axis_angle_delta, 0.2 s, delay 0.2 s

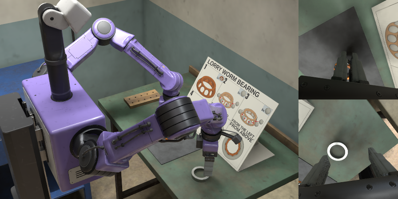R 461 -253 964, 0 0 -100, -59 -81 0, 87. L 518 86 897, 0 0 -100, 81 -59 0, 11. Base. Camera -204 -1033 1911, 40 73 -56, 87 -49 -1

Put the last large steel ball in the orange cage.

right position: 0.0 0.0 0.0
left position: -0.5 -0.7 -1.2; gripper: 0.9
base: 0.0 0.0 0.0
